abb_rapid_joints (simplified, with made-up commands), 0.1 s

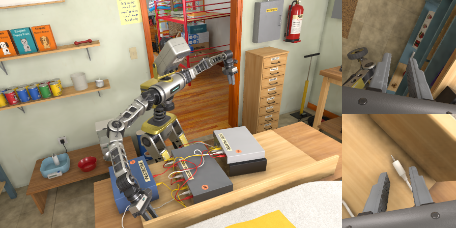R joints 56 85 -82 52 -45 45 -75, 413 -684 50, 56 3 -83, 31 -93 17, 30. L joints 107 89 -80 119 -84 107 -87, 338 404 271, 16 5 -99, 88 -46 12, 25. Torso joints 394. Base. Camera 908 -1136 897, -53 71 -47, 83 56 -10
T_ROB_R: MoveAbsJ [56.3,85.0,-82.1,52.0,-45.1,44.7,-75.0], v10, fine, tool0;
T_ROB_R: g_MoveTo 30.2;
T_ROB_L: MoveAbsJ [107.1,88.9,-80.1,118.8,-83.9,106.8,-86.8], v10, fine, tool0;
T_ROB_L: g_MoveTo 24.7;
Set_torso [394.4];
Set_base [0.0,0.0,0.0];

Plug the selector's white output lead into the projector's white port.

T_ROB_R: MoveAbsJ [54.7,80.9,-82.0,47.3,-43.1,43.8,-77.3], v200, fine, tool0;
T_ROB_L: MoveAbsJ [107.1,89.0,-80.1,118.9,-83.9,106.8,-86.8], v10, fine, tool0;
